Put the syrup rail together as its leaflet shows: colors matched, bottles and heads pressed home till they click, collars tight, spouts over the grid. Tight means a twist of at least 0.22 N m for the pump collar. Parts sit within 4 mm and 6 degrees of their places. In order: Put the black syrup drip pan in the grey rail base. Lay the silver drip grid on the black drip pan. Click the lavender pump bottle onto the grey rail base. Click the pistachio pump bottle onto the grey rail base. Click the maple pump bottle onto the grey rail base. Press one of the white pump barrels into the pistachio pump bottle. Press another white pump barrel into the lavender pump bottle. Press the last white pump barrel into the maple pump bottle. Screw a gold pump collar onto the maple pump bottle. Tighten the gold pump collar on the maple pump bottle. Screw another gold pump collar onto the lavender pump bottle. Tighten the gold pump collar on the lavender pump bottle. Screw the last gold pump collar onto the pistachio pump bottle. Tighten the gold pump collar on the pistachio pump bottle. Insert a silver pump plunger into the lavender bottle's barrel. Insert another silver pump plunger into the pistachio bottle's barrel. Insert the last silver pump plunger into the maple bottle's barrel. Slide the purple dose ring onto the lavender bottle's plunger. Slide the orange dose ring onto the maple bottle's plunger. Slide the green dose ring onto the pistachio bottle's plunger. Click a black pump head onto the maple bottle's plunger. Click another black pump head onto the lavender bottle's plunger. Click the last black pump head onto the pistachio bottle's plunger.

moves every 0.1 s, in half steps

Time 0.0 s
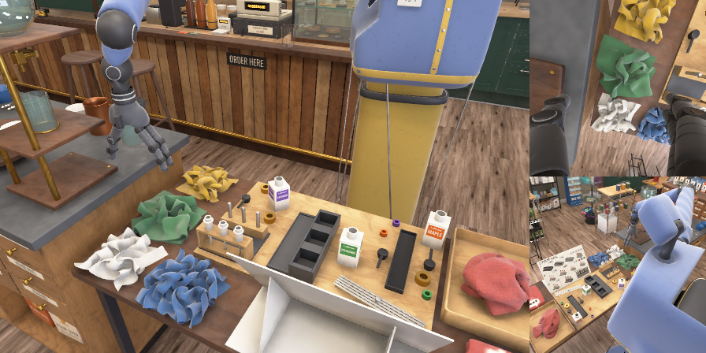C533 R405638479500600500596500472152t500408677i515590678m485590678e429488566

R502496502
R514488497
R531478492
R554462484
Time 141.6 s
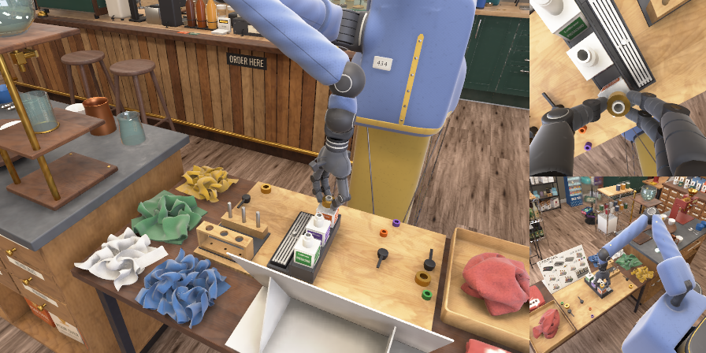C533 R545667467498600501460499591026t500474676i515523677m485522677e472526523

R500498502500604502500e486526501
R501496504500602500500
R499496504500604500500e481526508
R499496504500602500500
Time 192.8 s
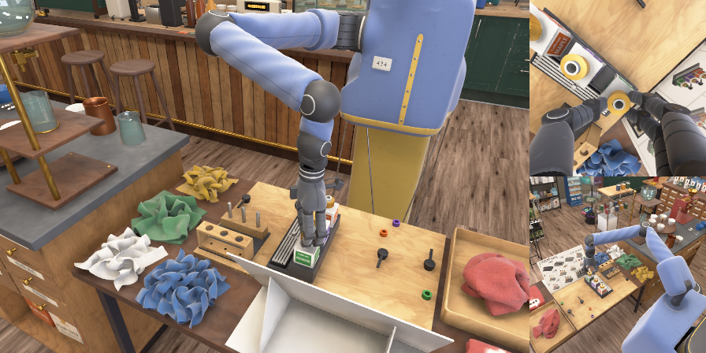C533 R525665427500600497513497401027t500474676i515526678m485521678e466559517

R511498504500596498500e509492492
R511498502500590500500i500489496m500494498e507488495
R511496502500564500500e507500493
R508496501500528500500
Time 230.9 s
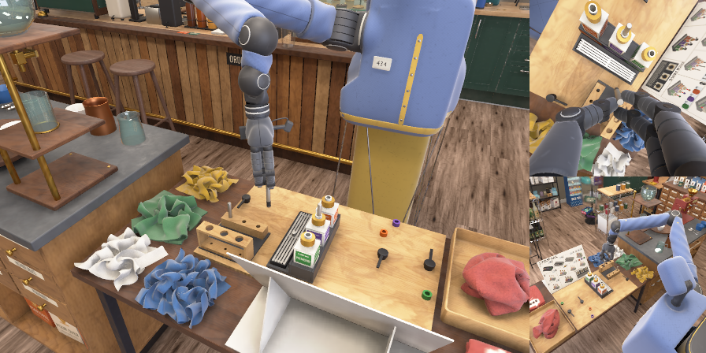C533 R500639450510598484505483402000t500489676i515514679m485504675e446532560

R587514429479500486500e500538467
R579514435479500488500e500538469
R564512450482500491500
R548508463486500492500
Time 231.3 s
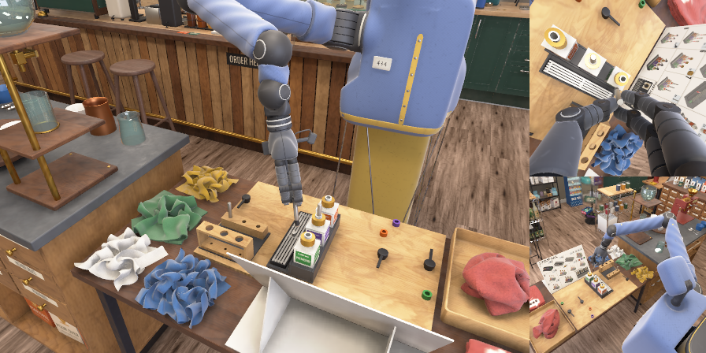C533 R516642436517594472503471404000t500489676i515514679m485504675e448538552

R530504476491500494500
R518502487
R509500494
R506498499498500498500
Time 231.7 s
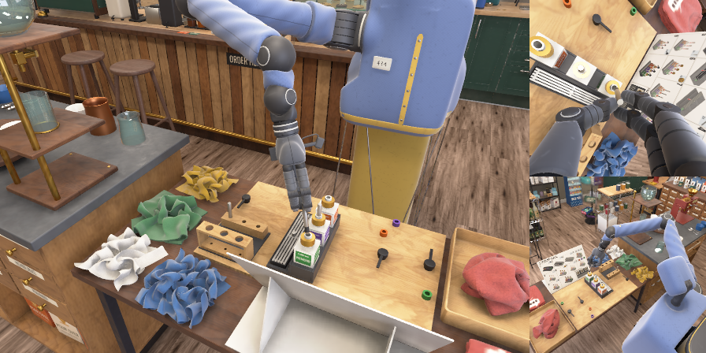C533 R520643432520593468503467406000t500489676i515514679m485504675e448541550

hold
hold
hold
hold
hold
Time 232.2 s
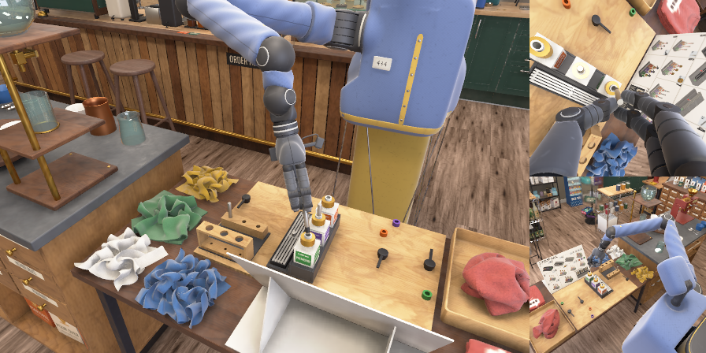C533 R520643432521592468502466406000t500489676i515514679m485504675e447541551

R504502501498500498500
R507506503496500499500t500507497i500486494
R507508503
R505506503
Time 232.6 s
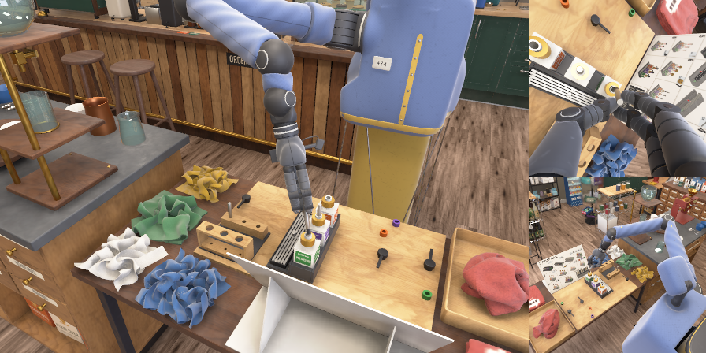C533 R521645432521592466502465406000t500489676i515514679m485504675e446543551

R503504504
R501502506
R499500506
R499500506
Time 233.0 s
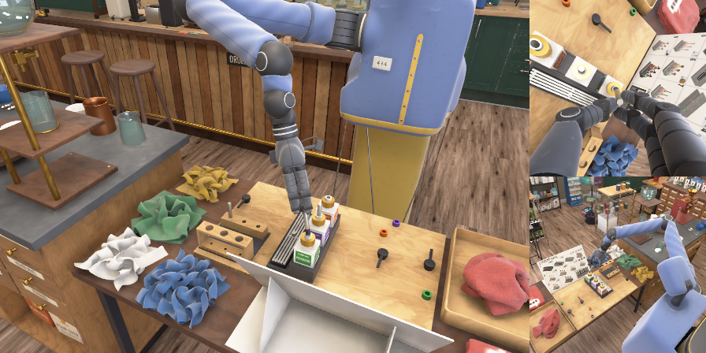C533 R520646433521592466502465406000t500489676i515514679m485504675e446544552

R499500506
hold
R504500499505500503500e510490486
R507500495509500504500
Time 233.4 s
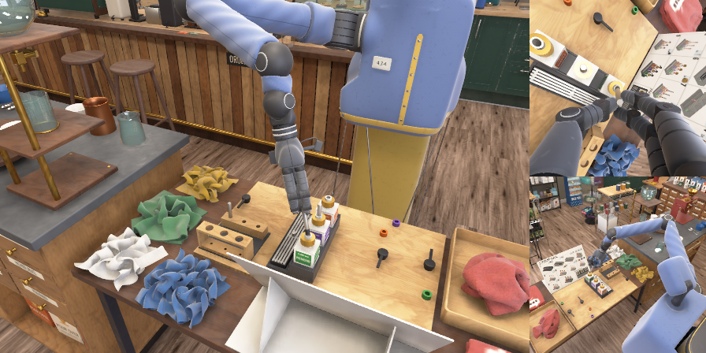C533 R520646433520592468503467406000t500489676i515514679m485504675e446543552

R509500494507500505500
R506498497
hold
hold
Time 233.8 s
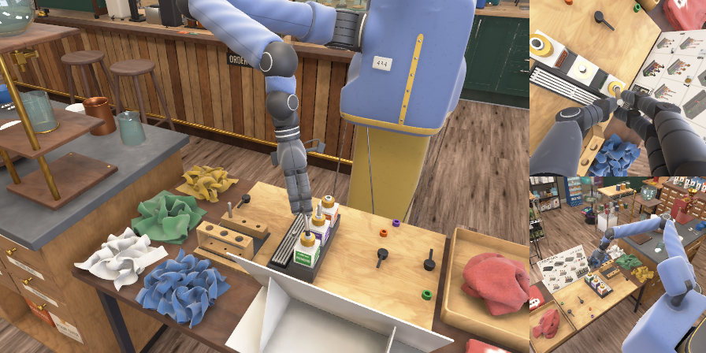C533 R520647433519593470503469405000t500489676i515514679m485504675e448541549

hold
R509498492512500508500
R515498481523500514500
R524502473530500521500
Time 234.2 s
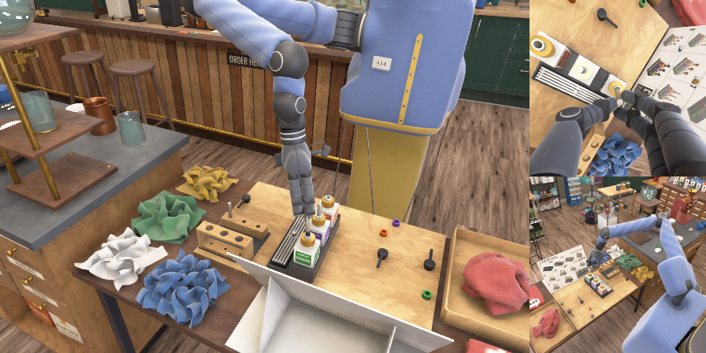C533 R522647431513597479505479402000t500489676i515514679m485504675e454538540

R520510474530500521500
R515520483523500516500
R509528492514500510500e545500445
R502534500
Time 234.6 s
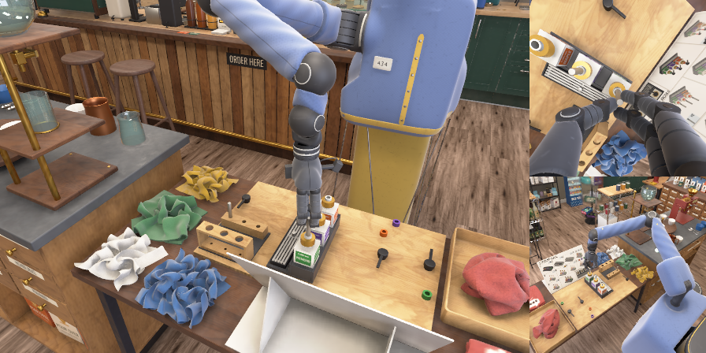C533 R524652428504600494506493400000t500489676i515514679m485504675e467534524

R502530500
R502518502500500502500
R504504501
hold
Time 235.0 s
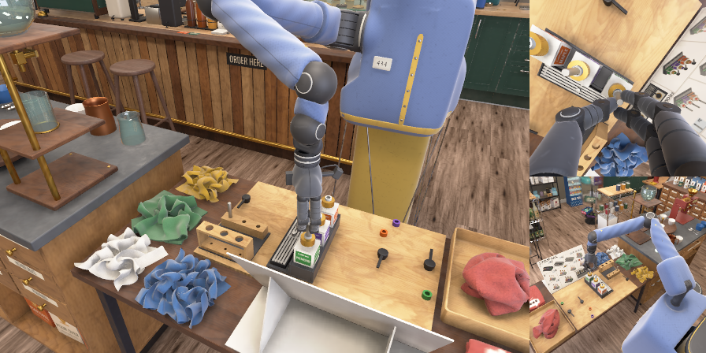C533 R524656428503600494506494400000t500489676i515514679m485504675e468536522

hold
hold
R502498500t500505498i500489496
Rt500502499i500496499m500499500
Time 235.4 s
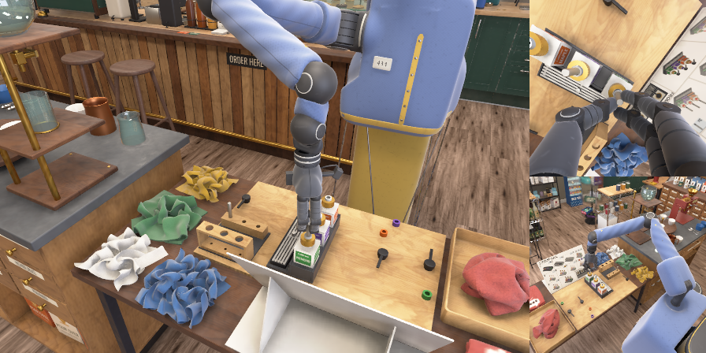C533 R524656428503600494506494400000t500489676i515514679m485504675e468536522

Rt500499500i500501500m500501500
Rt500498500i500502500m500503500
R502500502t500497500i500503500m500504500
Rt500496500i500504500m500505501
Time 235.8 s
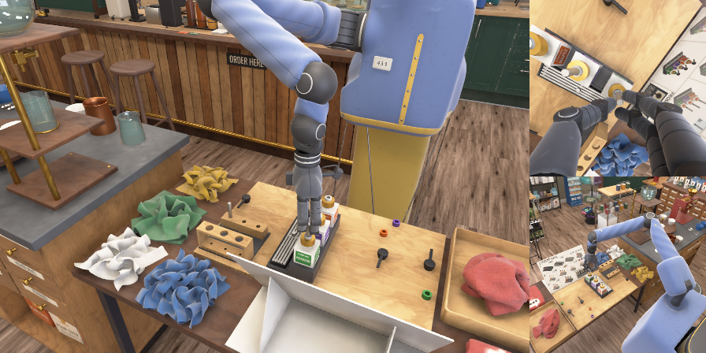C533 R524656428503600494506494400003t500486677i515517679m485506675e468536522

R502498502t500489500i500510499m500514502
Rt500491500i500506499m500514502
Ri500503499
R504496501m500506501
